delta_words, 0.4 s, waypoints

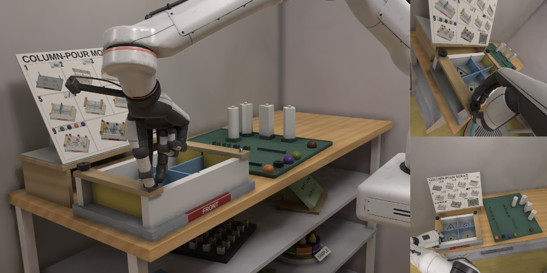R -123 297 901, -1 100 0, 19 0 98, 25, tips 15 42 176, 35 86 178, 9 90 177, -14 61 79, -31 60 72. Base. Camera 426, -1 23 97, 100 4 0

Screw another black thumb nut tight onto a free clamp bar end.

R down 1 tipaway 0 open 19t506492500i499514499m500508501r500496511l501497509 B500500500
